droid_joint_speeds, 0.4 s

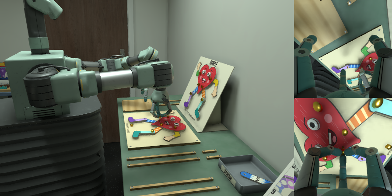R joints 93 6 -102 77 -113 95 78, 532 25 37, -1 0 -100, -80 60 1, 9, tips 0 -13 132, 11 6 132, -11 6 132. L joints 77 33 -63 88 132 -140 -88, 554 211 96, 0 0 -100, 98 -21 0, 142, tips 0 79 146, 68 -39 147, -68 -39 147. Torso joints 294. Base. Camera 118 -885 477, 33 89 -32, 94 -35 0

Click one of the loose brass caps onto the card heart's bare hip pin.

[-0.06, -0.01, -0.02, -0.01, -0.03, -0.05, 0.03, 1.00, 0.000, 0.000, 0.000, 0.000, 0.000, 0.000, 0.000, 0.000, 0.000, 0.00, 0.00, 0.00, 0.00, 0.00, 0.00, 0.00, 0.00, 0.000, 0.000, 0.000, 0.000, 0.000, 0.000, 0.000, 0.000, 0.000, 0.000, 0.000, 0.000, 0.000]
